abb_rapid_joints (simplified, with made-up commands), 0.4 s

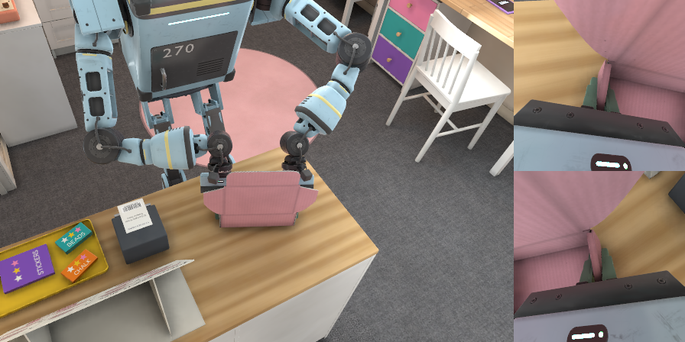R joints 61 17 -73 99 8 -96 90, 493 -81 25, 55 -21 -81, -36 -93 -1, 10. L joints 99 29 -118 94 27 -40 83, 575 112 26, 59 -24 -77, -37 -93 0, 9. Torso joints 455. Base. Camera 1114 -348 1034, -55 33 -77, 44 90 7
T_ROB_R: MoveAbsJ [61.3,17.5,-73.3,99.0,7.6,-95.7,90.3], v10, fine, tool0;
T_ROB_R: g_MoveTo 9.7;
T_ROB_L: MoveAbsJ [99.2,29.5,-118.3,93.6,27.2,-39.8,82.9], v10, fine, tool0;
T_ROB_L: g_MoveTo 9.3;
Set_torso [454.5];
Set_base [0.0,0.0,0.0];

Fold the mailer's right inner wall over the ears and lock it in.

T_ROB_R: MoveAbsJ [59.8,17.4,-76.0,97.6,1.9,-93.2,92.5], v40, fine, tool0;
T_ROB_R: g_MoveTo 8.3;
T_ROB_L: MoveAbsJ [98.9,29.6,-118.1,93.2,26.3,-39.7,83.3], v20, fine, tool0;
T_ROB_L: g_MoveTo 7.3;
Set_base [-0.1,-0.1,0.0];
